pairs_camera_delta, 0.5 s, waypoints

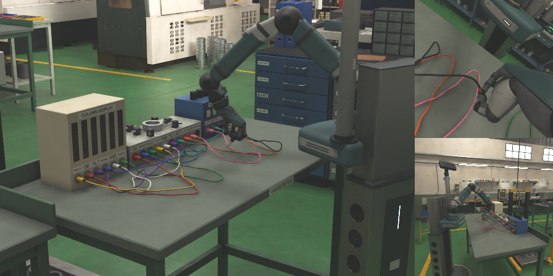R 98 7 2393, -5 85 52, 81 34 -47, 2, tips 19 33 108, 19 56 109, 7 45 62. Base. Camera 767, 0 -96 -28

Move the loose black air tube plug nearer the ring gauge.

position x=-23 y=+53 z=-41 rotation rx=-3.3 ry=-10.0 rz=-6.8 grip=-2 thumb thumb_x=-1 thumb_y=+18 thumb_z=-12 index index_x=+5 index_y=-24 index_z=-20 middle middle_x=+0 middle_y=-1 middle_z=+0
